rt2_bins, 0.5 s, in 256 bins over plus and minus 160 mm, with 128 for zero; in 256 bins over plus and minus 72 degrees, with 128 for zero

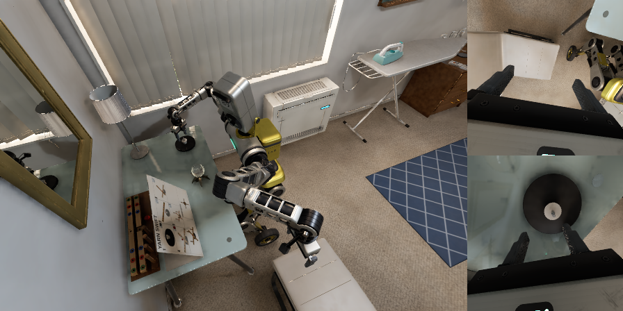R 352 -436 864, 0 0 -100, -75 -66 0, 64. L 75 571 1125, 0 0 -100, 0 -100 0, 110. Base. Camera 325 756 1947, -17 -62 -76, -94 34 -7

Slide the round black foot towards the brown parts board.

0 126 111 114 128 128 124 108 128 128 128 128 128 128 0 128 128 128
